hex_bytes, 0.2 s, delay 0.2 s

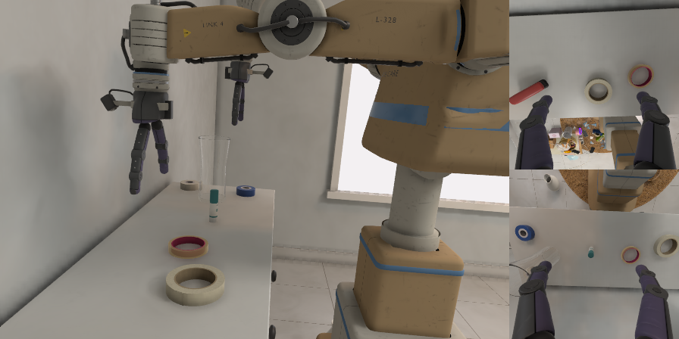R -41 75 991, 0 100 0, -7 0 -100, 126, tips 0 -74 146, 0 74 147. L -175 158 625, 0 100 0, 7 0 100, 126, tips 0 75 146, 0 -74 147. Camera 384, 1 21 98, 100 -6 0

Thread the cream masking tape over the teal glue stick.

8017FE8D98008008000008008008008008008008018058D0800800800000800800800800800800
